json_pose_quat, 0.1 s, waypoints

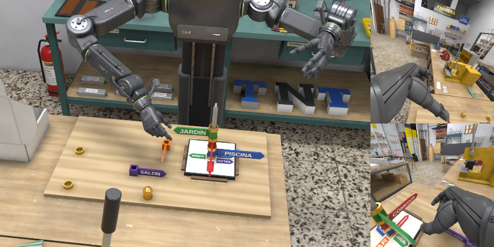R 543 -72 185, -9 67 -74, 99 16 2, 32, tips 12 8 105, 12 70 106, 6 37 62, -8 34 55, -18 33 48. L 545 301 496, 24 -80 -55, -96 -28 0, 81, tips 13 10 103, 18 -89 104, 3 -89 105, -11 -90 102, -24 -88 86. Base. Camera 1658 74 1154, -77 -6 -64, -11 99 3
{"right": {"position": [0.543, -0.072, 0.185], "rotation": [0.270, -0.602, -0.712, -0.241], "gripper": 0.032, "thumb": [0.012, 0.008, 0.105], "index": [0.012, 0.070, 0.106], "middle": [0.006, 0.037, 0.062], "ring": [-0.008, 0.034, 0.055], "little": [-0.018, 0.033, 0.048]}, "left": {"position": [0.545, 0.301, 0.496], "rotation": [0.285, 0.704, -0.527, 0.380], "gripper": 0.081, "thumb": [0.013, 0.010, 0.103], "index": [0.018, -0.089, 0.104], "middle": [0.003, -0.089, 0.105], "ring": [-0.011, -0.090, 0.102], "little": [-0.024, -0.088, 0.086]}, "base": [0.000, 0.000, 0.000]}

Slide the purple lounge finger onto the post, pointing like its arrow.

{"right": {"position": [0.576, -0.159, 0.123], "rotation": [0.222, -0.653, -0.690, -0.218], "gripper": 0.033, "ring": [-0.008, 0.034, 0.056], "little": [-0.018, 0.033, 0.049]}, "left": {"position": [0.545, 0.302, 0.496]}}
